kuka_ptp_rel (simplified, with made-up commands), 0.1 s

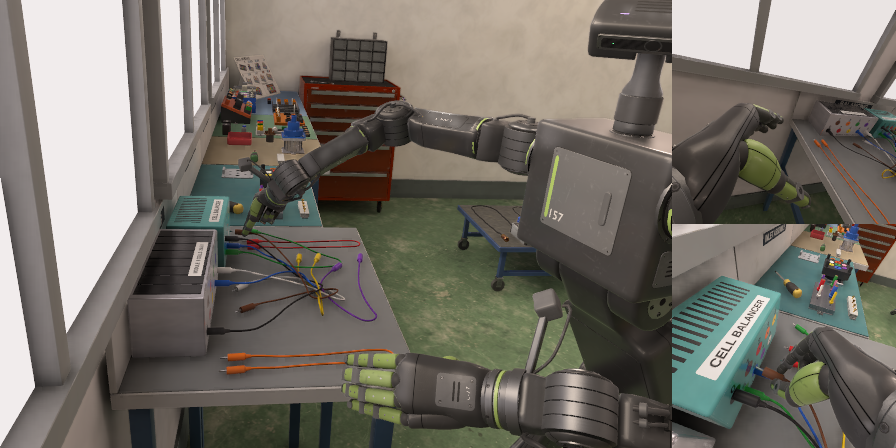R joints 92 65 -114 79 -132 74 -36, 531 -589 86, 43 -13 -89, -28 -96 0, 2, tips 16 35 124, 16 58 125, 6 45 63, -10 43 56, -22 42 51. L joints 32 50 -27 99 102 -42 14, 526 161 191, -2 -85 -53, -96 17 -23, 96, tips 15 12 123, 21 -106 124, 4 -106 125, -13 -107 122, -28 -104 102. Torso joints 456. Base. Camera 833 653 602, -37 -86 -36, -92 38 6

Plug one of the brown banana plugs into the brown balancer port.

R: PTP_REL {A1 -0.04, A2 -0.43, A3 0.11, A4 -1.00, A5 0.55, A6 -0.58, A7 -1.62}
R: GRIP(0.5)
